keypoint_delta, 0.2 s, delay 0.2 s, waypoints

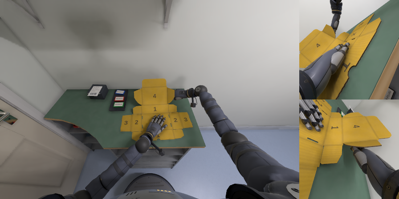R 198 588 532, -8 96 26, -93 -17 33, 28, tips 51 105 76, 27 143 97, 4 153 103, -18 145 97, -39 120 89. L 52 661 321, 12 92 38, -50 39 -77, 29, tips 56 -103 75, 26 -143 97, 3 -152 103, -18 -145 97, -40 -123 85. Base. Head -2 47. Camera 1463, 0 73 68, 100 0 0

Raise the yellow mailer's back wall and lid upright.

R495490480497501501485499490t506499498i501500500m500501499r500500500l499503496 L504516505486501490484511484t499504506i504508508m504505506r500501501l500500500 B500500500
